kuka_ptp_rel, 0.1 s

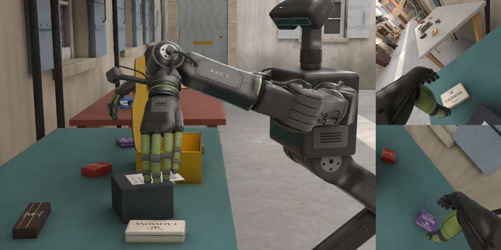R joints 97 55 -79 98 -104 73 -146, 555 -252 106, 1 1 -100, 98 18 1, 76, tips 15 1 124, 21 92 126, 4 92 125, -12 93 122, -27 94 107. L joints 99 52 -76 59 46 -103 73, 563 541 132, 1 -1 -100, -23 -97 0, 82, tips 15 2 125, 21 -95 126, 4 -96 125, -12 -96 122, -28 -97 106. Torso joints 233. Base. Camera 670 1471 390, -18 -97 -18, -98 18 -1

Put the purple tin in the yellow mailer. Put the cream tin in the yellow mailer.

R: PTP_REL {A1 0.03, A2 0.02, A3 0.01, A4 0.10, A5 -0.02, A6 0.05, A7 0.07}
R: GRIP(76.0)
L: PTP_REL {A1 0.00, A2 0.09, A3 0.02, A4 0.11, A5 0.02, A6 -0.02, A7 0.01}
